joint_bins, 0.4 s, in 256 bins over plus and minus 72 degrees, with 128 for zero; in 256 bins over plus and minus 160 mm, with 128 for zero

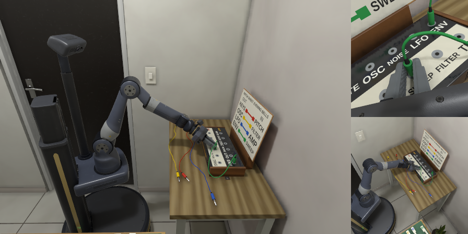R joints 18 32 89 -90 29 -73, 604 -293 77, 56 -69 -45, -78 -63 0, 13. Torso joints 320. Base. Camera 18 -983 696, 39 80 -46, 90 -43 3

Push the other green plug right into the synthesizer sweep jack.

128 130 127 129 128 128 0 128 128 128 128
